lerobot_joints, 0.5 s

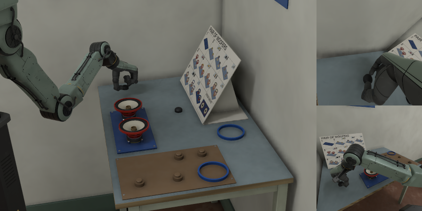R joints 0 26 86 -15 -76 22, 747 -34 36, 3 -2 -100, 92 -39 3, 14, tips 22 31 129, 23 76 131, 8 53 83, -13 50 73. Torso joints 590. Base. Camera -947 -1022 999, 79 39 -48, 42 -91 -5
{"j1.pos": 0.0, "j2.pos": 25.5, "j3.pos": 86.4, "j4.pos": -14.7, "j5.pos": -76.0, "j6.pos": 21.7, "grip.pos": 12, "thumb_x.pos": 22.5, "thumb_y.pos": 31.3, "thumb_z.pos": 128.7, "index_x.pos": 23.3, "index_y.pos": 76.5, "index_z.pos": 131.1, "middle_x.pos": 7.8, "middle_y.pos": 52.6, "middle_z.pos": 82.5, "ring_x.pos": -13.2, "ring_y.pos": 49.6, "ring_z.pos": 73.2, "t1.pos": 589.9, "forward.pos": 0.0, "left.pos": 0.0, "turn_left.pos": 0.0}

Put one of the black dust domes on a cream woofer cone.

{"j1.pos": 7.2, "j2.pos": 16.8, "j3.pos": 107.2, "j4.pos": -8.9, "j5.pos": -86.3, "j6.pos": 11.8, "grip.pos": 11, "thumb_x.pos": 21.9, "thumb_y.pos": 31.7, "thumb_z.pos": 128.6, "index_x.pos": 23.3, "index_y.pos": 73.9, "index_z.pos": 130.1, "middle_x.pos": 7.8, "middle_y.pos": 52.5, "middle_z.pos": 83.0, "ring_x.pos": -13.2, "ring_y.pos": 49.7, "ring_z.pos": 73.1, "t1.pos": 589.9, "forward.pos": 0.3, "left.pos": 0.0, "turn_left.pos": 0.0}
